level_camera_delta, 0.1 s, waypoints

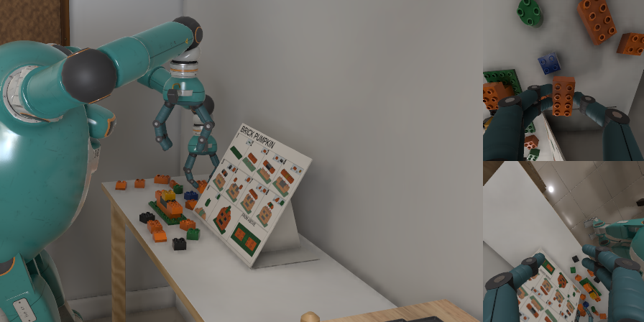R -111 356 1442, 1 100 1, -98 1 20, 56, tips 0 -37 146, 12 36 147, -12 36 147. L -94 615 2010, 4 99 -9, 96 -1 28, 27, tips 0 22 145, 12 -23 146, -12 -23 146. Base. Camera 681, 1 26 97, 100 -4 0

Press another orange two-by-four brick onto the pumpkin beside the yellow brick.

R500500500500499500500t500500500i500500500m500500501 L460470440499493501486t500492497i500506498m500505498 B500500500
